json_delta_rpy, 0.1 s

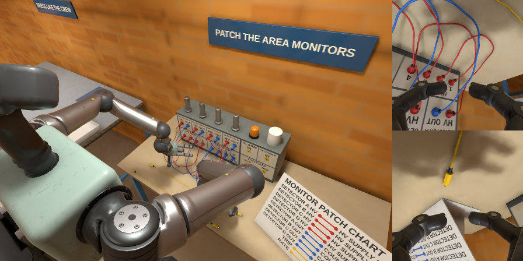R 519 -244 88, 38 -45 -81, 85 51 12, 26, tips 0 -23 129, 23 101 131, 0 21 131, -23 100 132. L 576 187 161, 49 27 -83, -51 86 -2, 26, tips 0 23 129, 23 -103 129, 0 -21 131, -23 -101 131. Base. Camera 35 -467 1071, 56 48 -68, 59 -80 -9

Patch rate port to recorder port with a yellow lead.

{"right": {"position": {"x": -0.2, "y": -1.0, "z": -5.8}, "rotation": {"roll": 0.1, "pitch": -0.2, "yaw": -0.8}}, "left": {"position": {"x": -11.5, "y": 21.4, "z": -10.1}, "rotation": {"roll": 0.0, "pitch": -0.2, "yaw": 4.3}}}
